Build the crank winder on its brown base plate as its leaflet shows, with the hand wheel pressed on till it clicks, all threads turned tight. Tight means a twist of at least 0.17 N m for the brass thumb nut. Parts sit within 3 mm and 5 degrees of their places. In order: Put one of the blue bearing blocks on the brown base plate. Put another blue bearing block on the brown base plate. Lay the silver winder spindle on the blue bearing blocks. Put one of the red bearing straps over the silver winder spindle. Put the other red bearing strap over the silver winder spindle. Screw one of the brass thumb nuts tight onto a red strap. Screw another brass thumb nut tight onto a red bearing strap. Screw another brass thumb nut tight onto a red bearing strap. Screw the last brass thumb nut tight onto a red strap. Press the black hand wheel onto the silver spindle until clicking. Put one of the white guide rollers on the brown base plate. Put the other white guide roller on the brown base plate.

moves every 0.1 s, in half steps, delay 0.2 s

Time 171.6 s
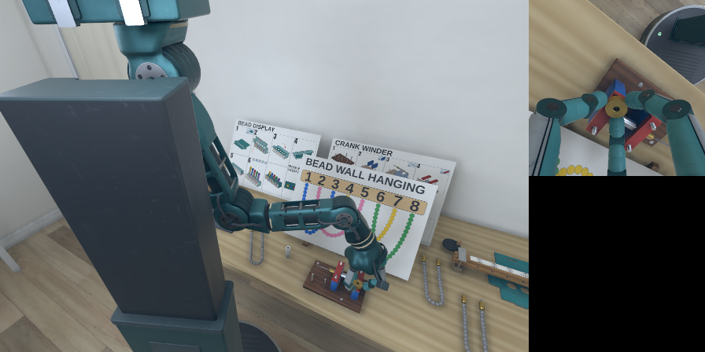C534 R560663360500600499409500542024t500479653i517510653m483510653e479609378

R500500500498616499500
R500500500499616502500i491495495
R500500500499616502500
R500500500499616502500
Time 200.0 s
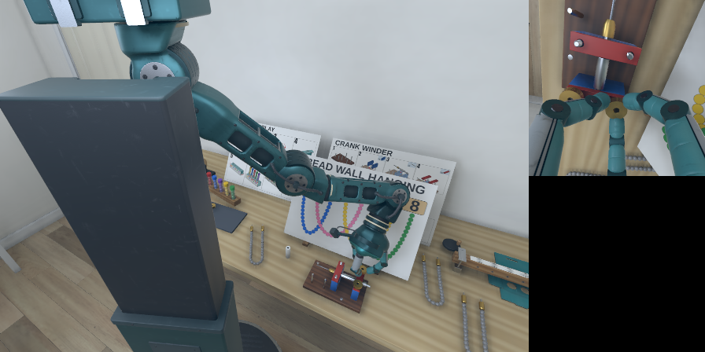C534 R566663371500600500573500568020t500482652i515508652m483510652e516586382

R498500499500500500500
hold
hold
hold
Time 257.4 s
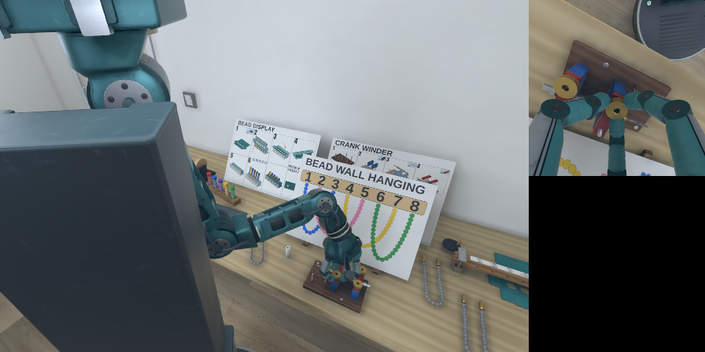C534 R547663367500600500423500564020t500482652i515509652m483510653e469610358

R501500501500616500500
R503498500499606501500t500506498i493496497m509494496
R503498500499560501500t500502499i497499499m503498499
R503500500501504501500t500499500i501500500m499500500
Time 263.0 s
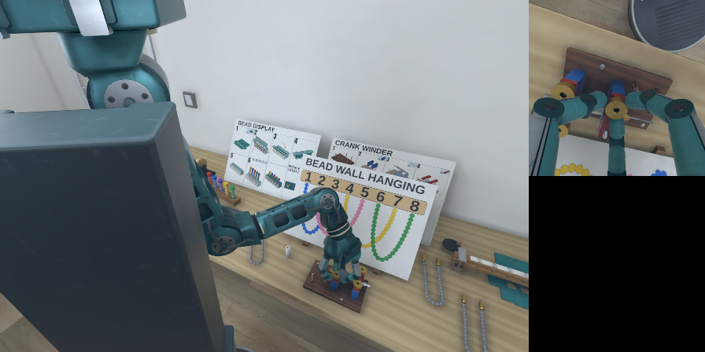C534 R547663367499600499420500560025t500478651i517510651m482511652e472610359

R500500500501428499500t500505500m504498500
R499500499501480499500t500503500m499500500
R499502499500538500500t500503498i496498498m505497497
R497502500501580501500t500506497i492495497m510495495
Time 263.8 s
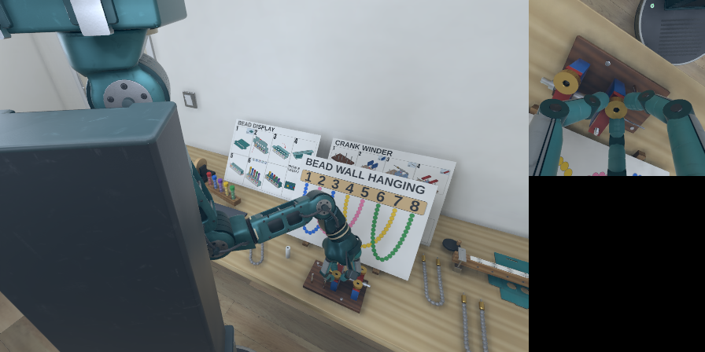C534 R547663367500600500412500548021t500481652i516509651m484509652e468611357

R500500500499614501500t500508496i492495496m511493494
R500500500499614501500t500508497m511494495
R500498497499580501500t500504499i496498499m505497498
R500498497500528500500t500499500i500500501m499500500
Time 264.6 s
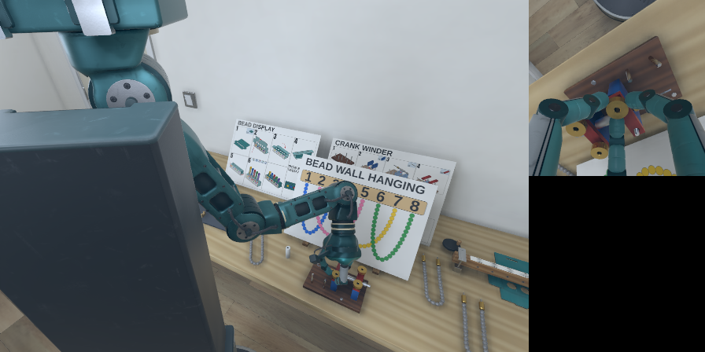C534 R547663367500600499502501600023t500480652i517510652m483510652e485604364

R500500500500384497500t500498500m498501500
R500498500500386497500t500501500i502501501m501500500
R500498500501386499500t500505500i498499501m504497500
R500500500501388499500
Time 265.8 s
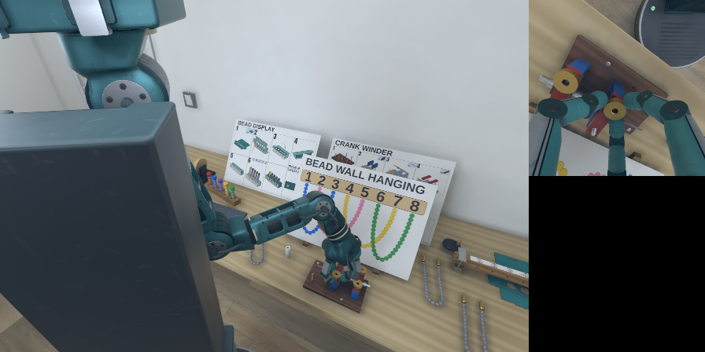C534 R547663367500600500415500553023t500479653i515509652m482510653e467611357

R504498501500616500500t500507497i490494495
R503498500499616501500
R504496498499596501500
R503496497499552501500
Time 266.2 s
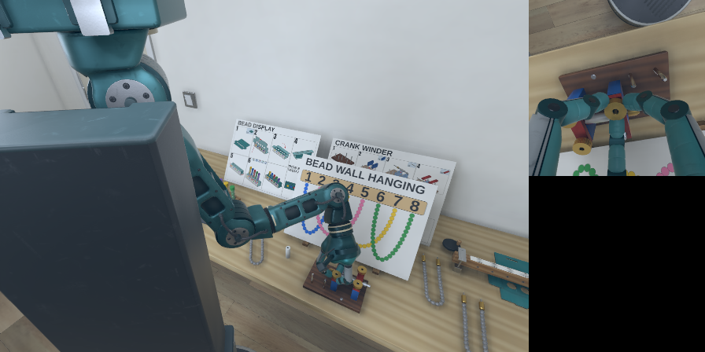C534 R547664367501600501472500596020t500481651i514508652m483510652e479607362

R503496497499518501500
hold
hold
R499500499
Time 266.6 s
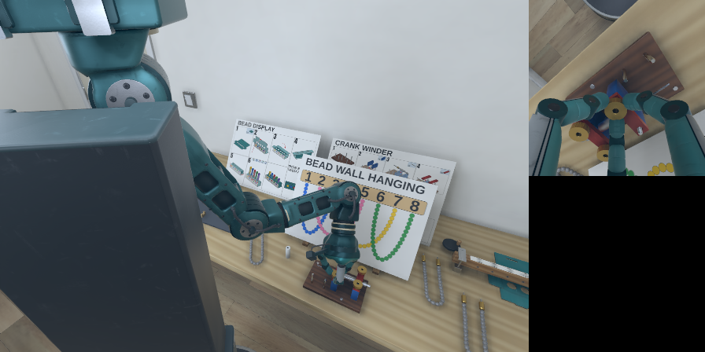C534 R547663367500600499515501599020t500481652i514508652m484510652e487603364

hold
hold
hold
R503498497500490500500t500504499i493496497m508496497
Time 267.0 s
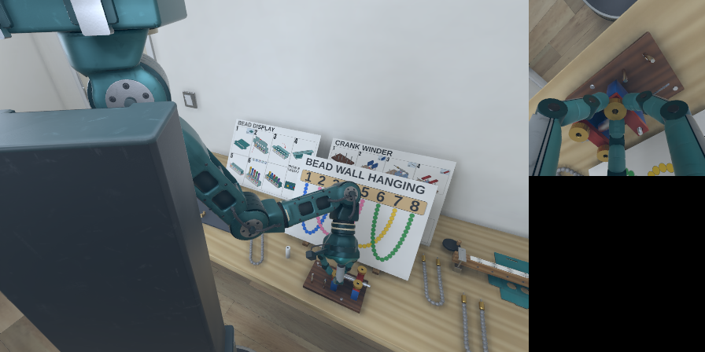C534 R547664368500600499516501599020t500481652i514508652m483510652e487603364

R503496497500476500500t500501499i498499499m502499499
R503498497500442500500t500499500i501500500m499500500
R503498497501406499500t500499500m499501500
R501498499500388500500t500498500i501500499m498501500
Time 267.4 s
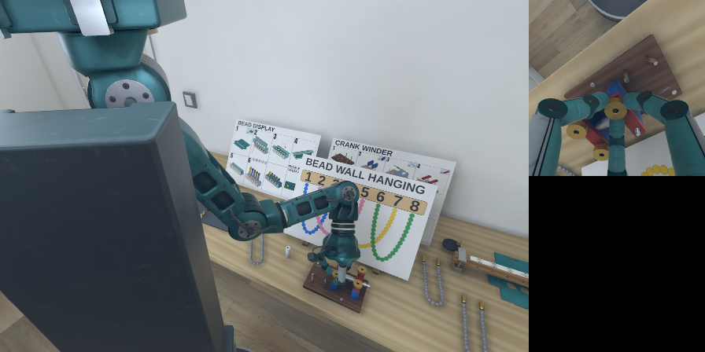C534 R547663367500600499503501600022t500480652i515509652m483510652e486604364

R499500499500386500500t500498500m498501500
R500500500501386499500t500499500i500500499
R499500499501386499500t500502500m502499500
R500500500500386497500t500503501i501501501m504498501
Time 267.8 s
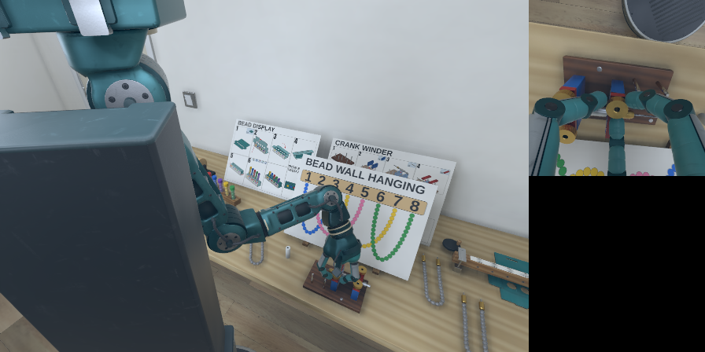C534 R547663367499600500439500579026t500478652i517510652m482511652e474609360

R500500500500396497500t500503501
R501500499501438499500t500504500m504497500
R500500497501492499500t500501500i499499500m502499499
R499502499500548500500t500504498i494497497m507496496
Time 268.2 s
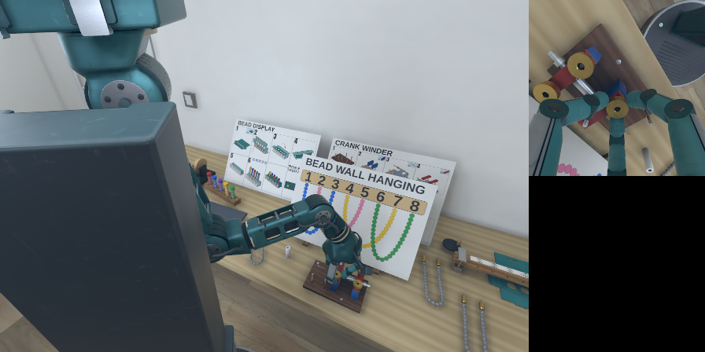C534 R547663367501600500400501505024t500481653i518511653m483510654e465611355

R497502500499586501500t500504498i493496497m508495496
R500500500500606500500i495497498m507496497
R500500500500614500500t500505498i495497498m507496497
R500500500500616500500t500506497i494497497m508495496
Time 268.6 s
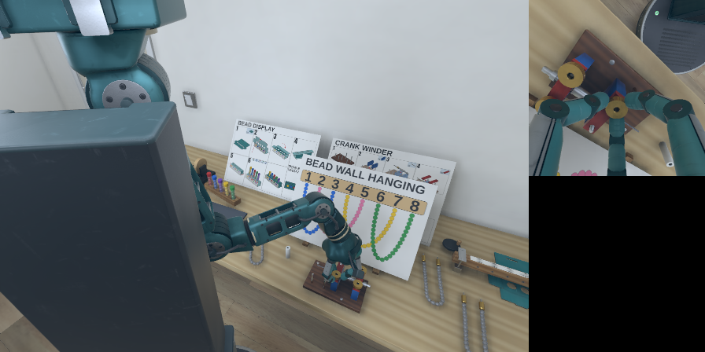C534 R547663367500600500406500534021t500481653i517510652m484509653e467611356

R500500500499614501500t500507497i493496497m510494495
R500500500499614501500t500508496i492495496m511493494
R500498500500612500500t500507497i493496496m510494495
R500498500500570500500t500503499i497498499m504498499
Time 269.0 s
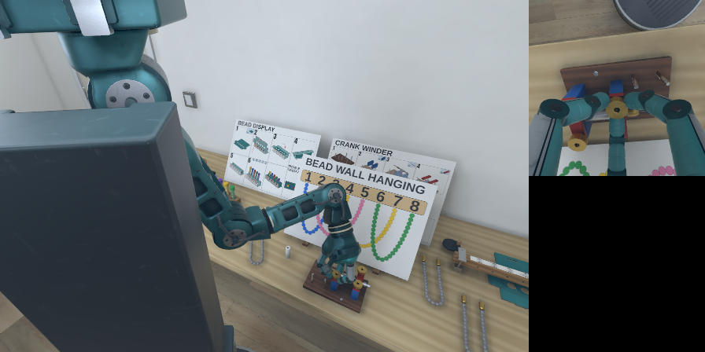C534 R547663367501600500470500596020t500482652i516509652m484509653e477607362

R500498500500516503500t500499500i501500500m499500500
R500498500501456501500m499501500
R500500500500412500500t500498500i502501500m498501500
R497500500500390500500t500498500i502501500m498501500
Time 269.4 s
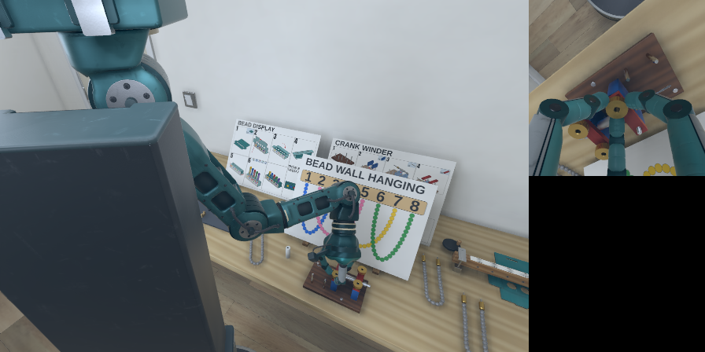C534 R547663367500600500506500600023t500480652i517510652m483510653e486604364

R499500499500386500500t500497500i502501500m497502500
R499500499501386499500
R500500500500386497500t500502500i499500500m503499499
R500500500500386497500t500505500i496498500m505497499
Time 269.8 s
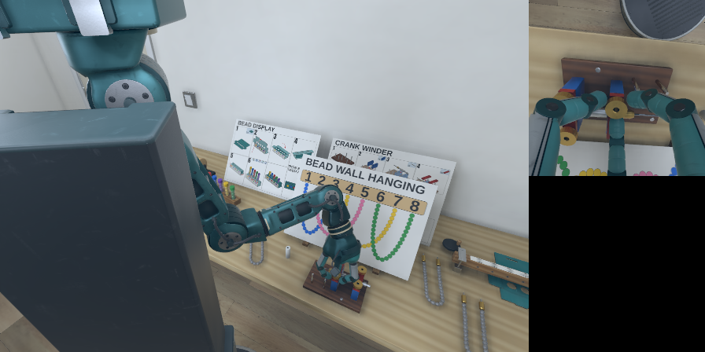C534 R547663367499600500434500575028t500478652i519511652m481511653e475608361

R500500500501390499500m505497500
R501498499501428499500t500505500i496498500m504498500
R501500499501480499500t500501500i499500500m501499500
R499500499501538499500t500504498i495497498m506496497
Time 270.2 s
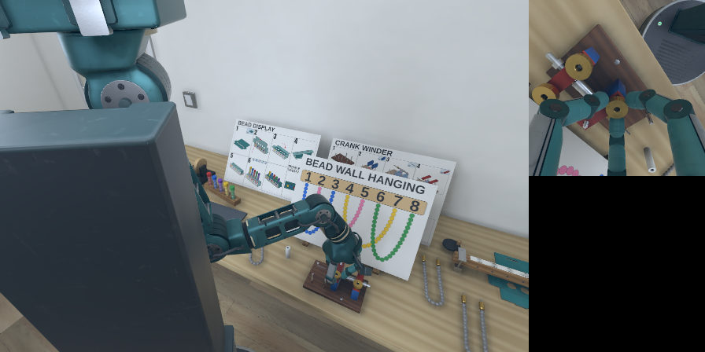C534 R547663367500600499400500507023t500481653i517510653m483510653e466611356

R497502500501580501500t500507496i491495495m511494494
R499502501500604500500t500509495i489494494m513492492
R500500500500612500500t500509496i491495495m512493493
R500500500500616500500
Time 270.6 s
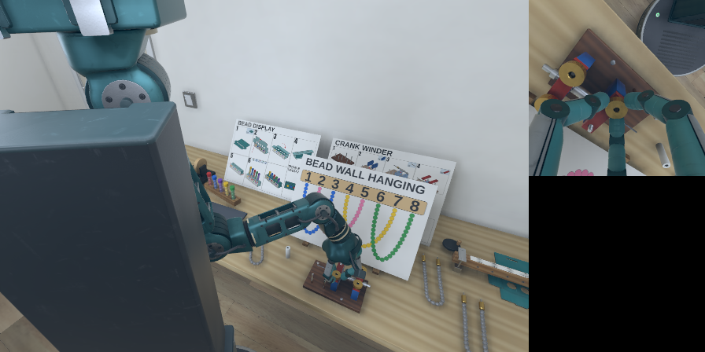C534 R547663367500600500408500539020t500481652i516509652m484509653e466611356

R501498501500616500500
R501498501499616501500
R501498501499614501500t500508497
R500498500499580501500t500504498i496498498m505497497
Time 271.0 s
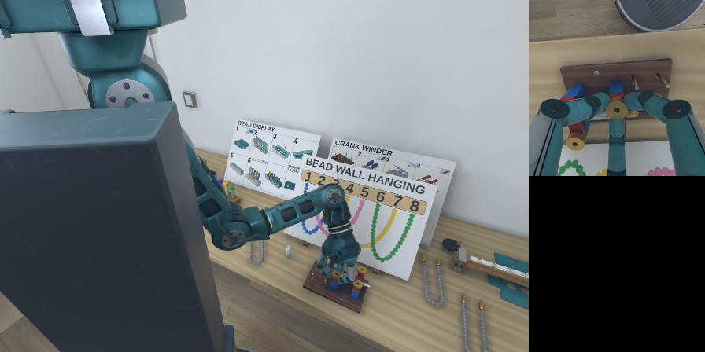C534 R547663367501600500467500594020t500482652i516509652m484509652e477608361

R500498500500528500500t500499500i499500500m499500500
R500500500501468501500i501500500
R500500500501418501500t500498500i501501500m499501500
R500500500500392500500t500498500i502501500m498501500
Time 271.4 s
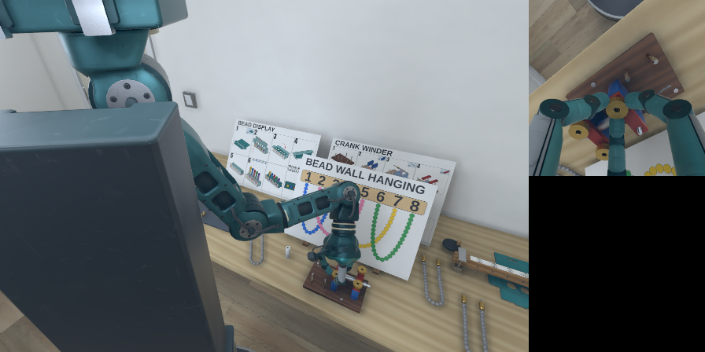C534 R547663367500600499511501599021t500481652i516509652m483510652e486604364

R499500499501386499500t500497500i502501500m497502500
R499500499501386499500t500498500
R500500500501384499500t500501500m500500501
R500500500500386497500t500505500i496498500m504498500
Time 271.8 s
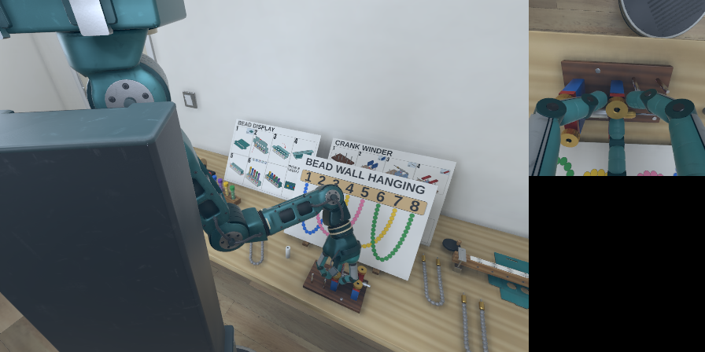C534 R547663367499600500438500578027t500478652i519511652m481511652e476608361

R500500500501390499500
R500500500501420499500t500505500m505497499
R500500500501470499500t500500499m501500500
R499500499501526499500t500503499i496498498m505497498
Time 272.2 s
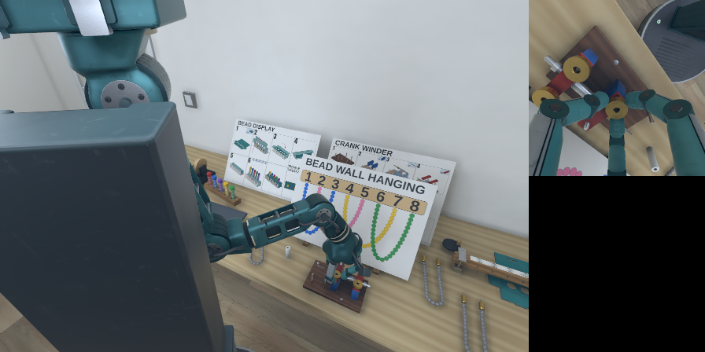C534 R547663367499600499402500518023t500480653i517510652m483510653e466611356

R497500500500572500500t500506497i492495496m509495495
R499500501500600500500t500507497m510494495
R500500500500612500500t500507497m509495496
R500500500500616500500t500508497i492495496m509495496
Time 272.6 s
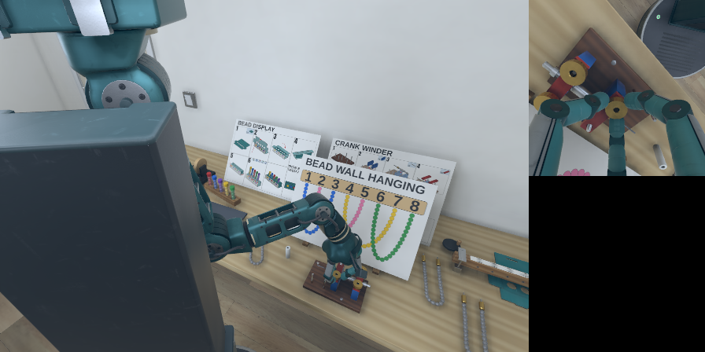C534 R547663367500600500406500535021t500481653i516509652m484510652e466611356

R501500501500616500500i491495496m511494495
R501500501499614501500t500509496i490494495
R501498501499614501500
R501498501499594501500
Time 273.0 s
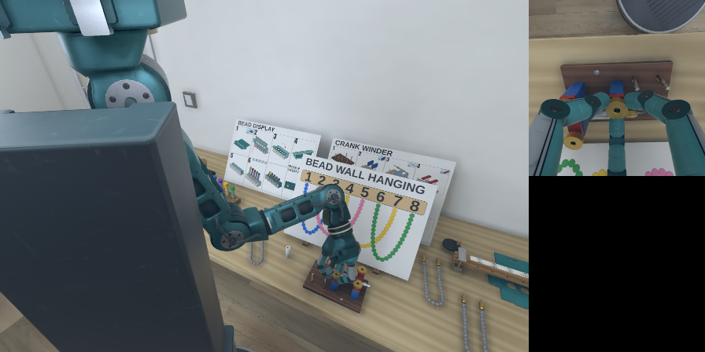C534 R547663367501600500463500593020t500482652i516509652m484509652e476608361

R501498499500550500500
R501498499500516500500
hold
hold
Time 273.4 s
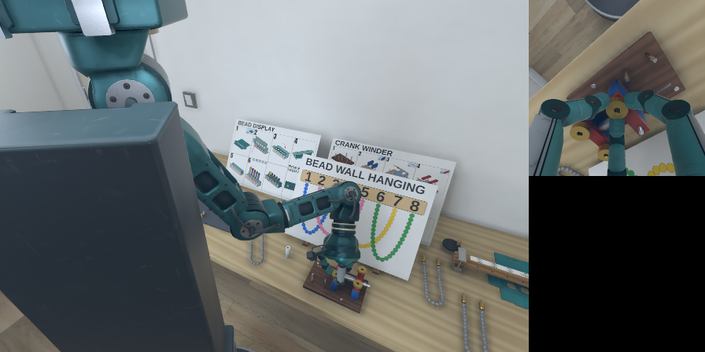C534 R547663367500600499514501599020t500482652i516509652m484509652e487603364

R501500501501490501500t500504498i494497497m506496497
R501500501501474501500t500501500i499500500m501500500
R500500500501440499500t500499500i501500500m499500500
R500500500501406499500t500499500i501501500m498501500
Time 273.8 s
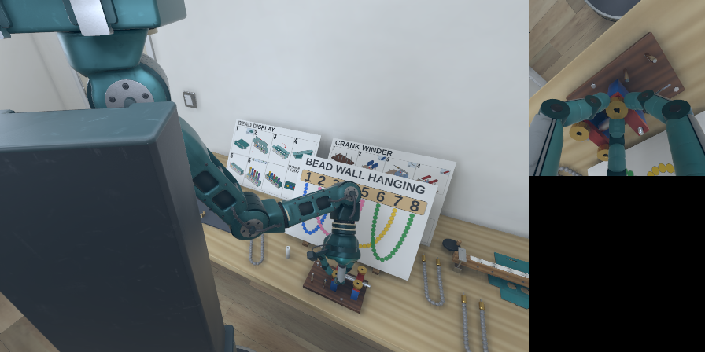C534 R547663367500600499514501599020t500482652i516509652m484509652e487603364

R499500501500388500500t500498500i501501500m498501500
R500500500500386500500t500498500i502501500m497501500
R499500499501386499500t500497500i502501500
R499500499501386499500t500503500i497498500m503498500
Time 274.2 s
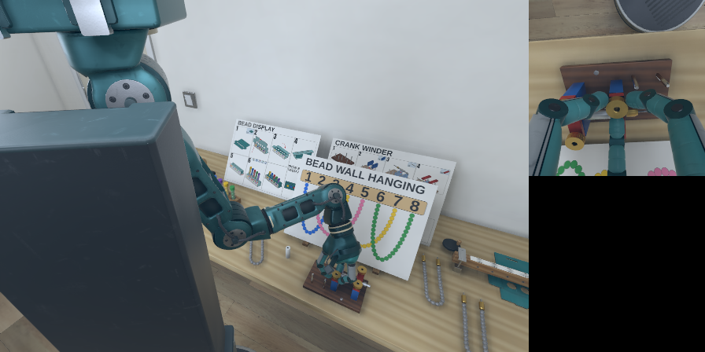C534 R547663367500600500447500585025t500479653i518510653m482510653e477608362

R499500499501388499500t500505500i496497500m505497500
R499500499500396497500
R500500500500438497500t500501499i499499499m501499499
R500500500501492499500t500504498i495497497m505497497
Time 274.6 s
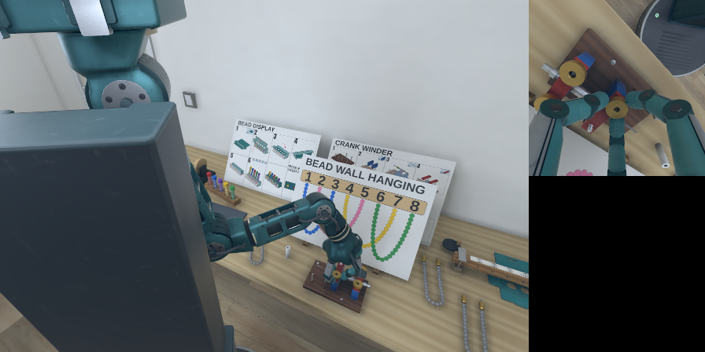C534 R547663367500600500402500520022t500481653i517510653m483510653e467611356

R500502500501548501500t500508496i491495495m510494495
R500500500500586500500t500510496i488493494m512493494
R500500500500606500500i489494495
R500500500500614500500
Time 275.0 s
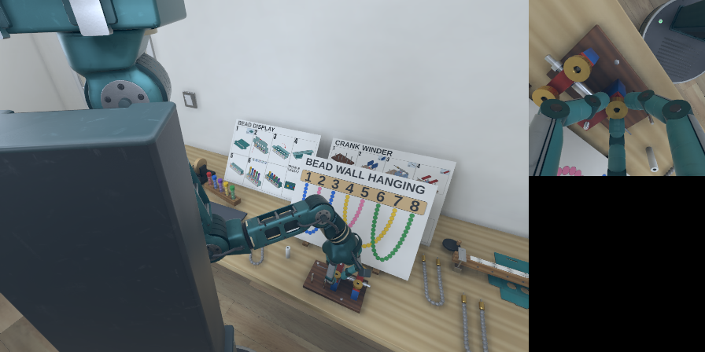C534 R547663367500600500403500525020t500482652i516509652m484509652e465611355

R500500500499616501500
R500500500499616501500
R501500501499616501500
R501498501499610501500t500507497i492495496m510494495
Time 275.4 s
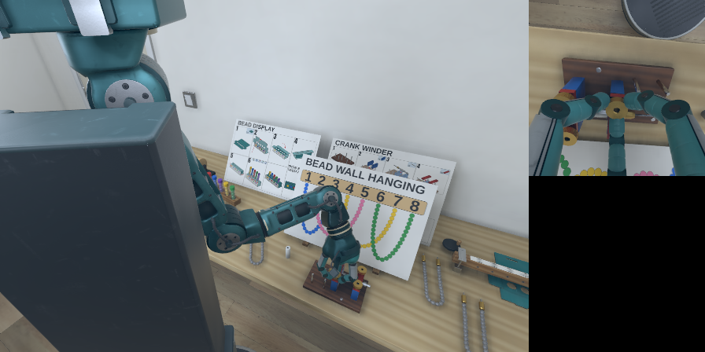C534 R547663367501600500452500587020t500482652i515509652m484509652e474609360

R500498500499570501500t500503498i496498498m504498498
R500498500500516500500t500499500i501500500m499500500
R500500500501456501500t500499500
R500500500501412501500t500498500i501501500m498501500
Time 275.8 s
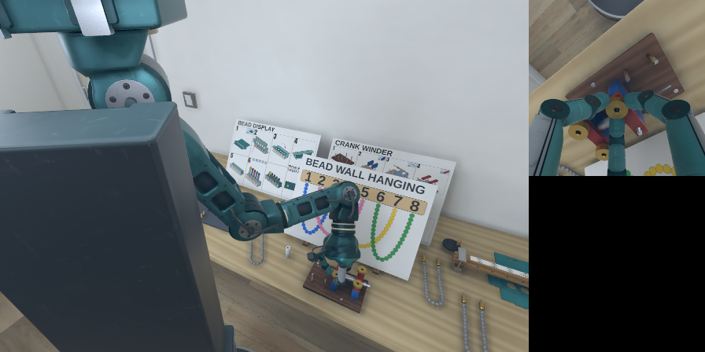C534 R547663367500600499510501599020t500482652i516509652m484509652e486604364

R499500499500390500500t500498500i501501500m498501500
R499500499499386499500t500497500i503502500m497502500
R500500500501386499500
R500500500501386499500t500502500i498499500m502499500
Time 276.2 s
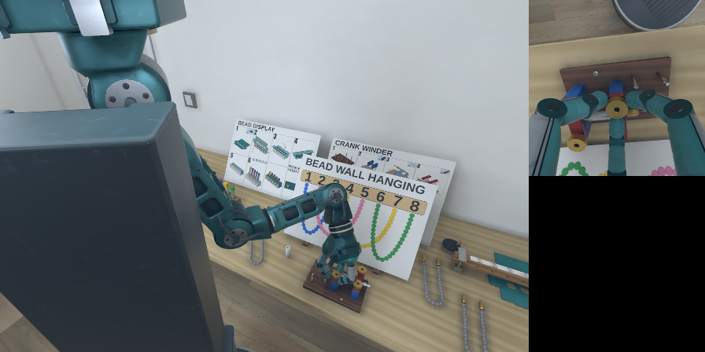C534 R547663367500600500451500587026t500479653i518510653m482511653e478607362

R499500499501386499500t500505500i496497500m505497500
R499500499501390499500t500505500
R501500499501428499500t500505500i495497500m505497500
R500500500501482499500t500502499i498499499m502499499
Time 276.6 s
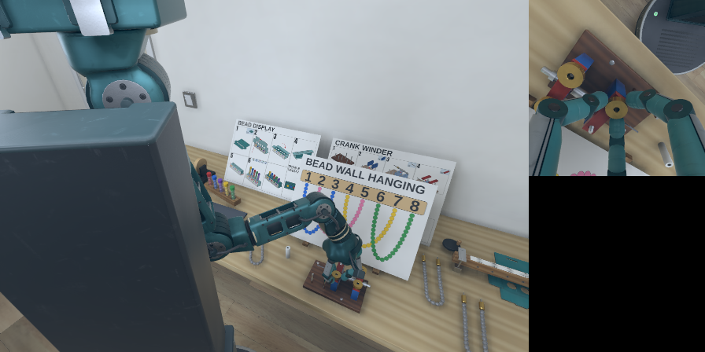C534 R547663367500600500403500523023t500480653i517510653m483510653e467611357

R499500501501538499500t500504498i494497497m507496496
R499502501500580500500t500507496i490495495m512493494
R500500500500604500500t500510495i489494494m513492493
R500500500500612500500
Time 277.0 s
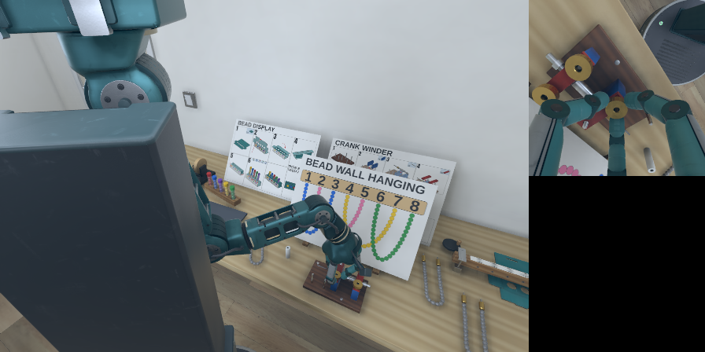C534 R547663367500600500401500514022t500481653i516509653m483510653e465611355

R501500501500616500500t500509496
R501498501500616500500m512493494
R501498501500614500500
R501500501499614501500m511493494
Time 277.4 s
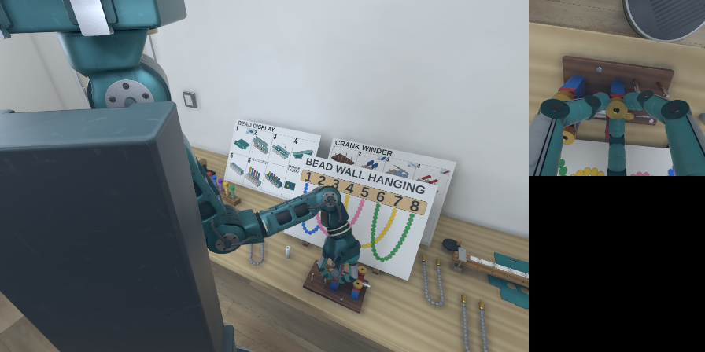C534 R547664367501600500448500586020t500482652i515509652m484509653e473609360

R501498499499580501500t500504499i495497498m506497498
R501498499500526503500t500499500i500500501m500500501
R500500500501468501500i501500500m499501500
R500500500503420500500t500498499i501501499m499501499
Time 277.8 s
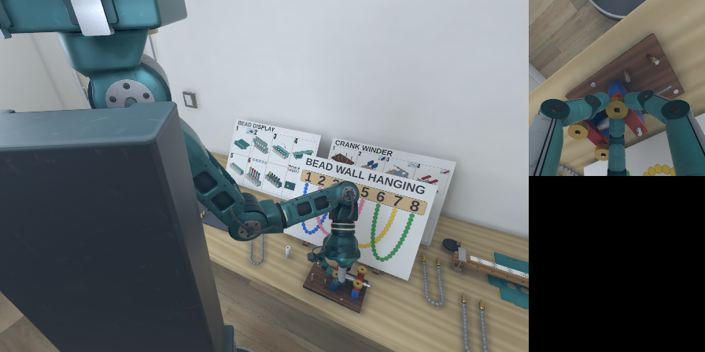C534 R547663367500600499511501599021t500482653i516509652m484510653e486604364

R500500500500392500500t500498500i501501499m498501500
R500500500500386500500t500497500i502501499m497502500
R499500501500386500500i503501500m497502500
R500500500501386499500t500501500i501500500m500500499
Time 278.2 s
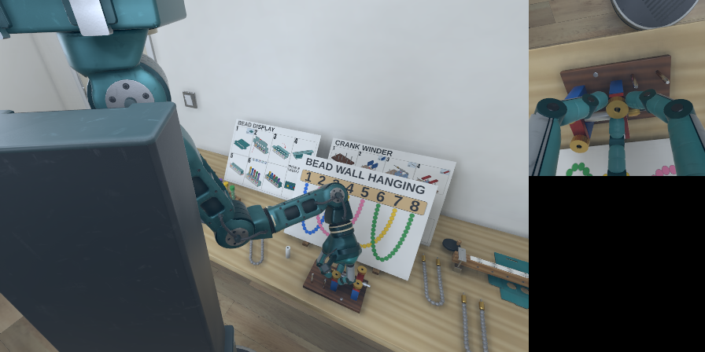C534 R547663367500600499455500589025t500479652i518510652m482510653e479607362

R499500499501386499500t500505500i497498500m505497499
R499500499501388499500m505497500
R500500500503418497500t500505500i496498500
R500500500503470497500t500500499i496498501m499500500
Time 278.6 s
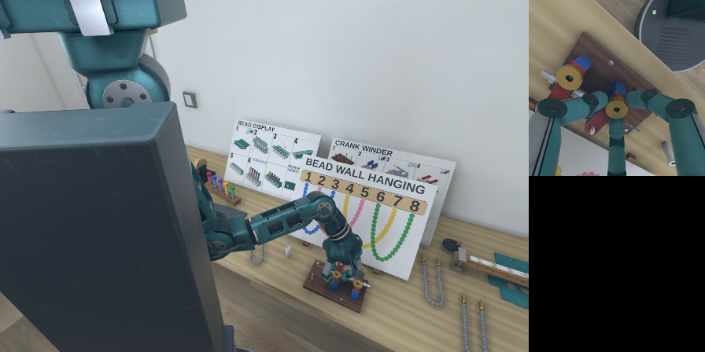C534 R547663367499600499407500537026t500479652i519511652m481511652e468611357

R500502500501526499500t500503499i497498499m505497498
R499502501501572501500t500506497i493496496m509495495
R499500501501600501500t500508497i493496495m511494495
R501500501500614500500i492496495
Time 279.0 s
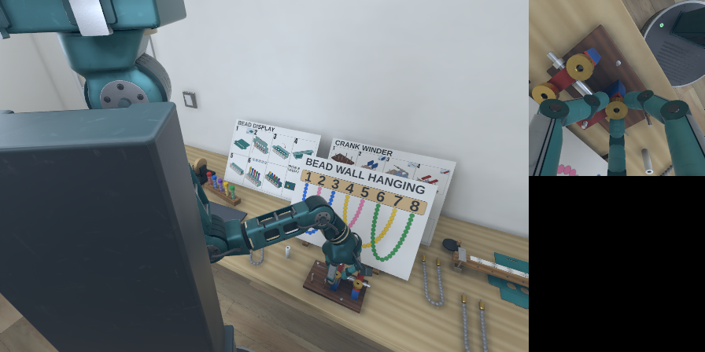C534 R547663367501600500402501517022t500481653i516509653m483510653e465611355

R501500501499616501500t500509496i492495495m511493494
R501500501499616501500i491495495m512493494
R501498501499616501500
R501498501499616501500i490495495
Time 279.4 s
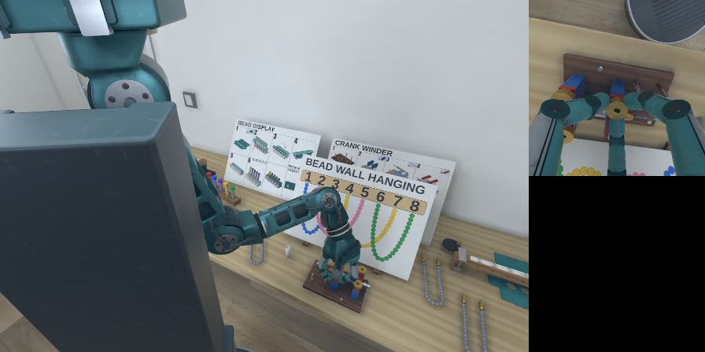C534 R547664367500600500436500577020t500482652i516509652m483510652e473609360

R501498501499594501500
R500498500499550501500
hold
hold
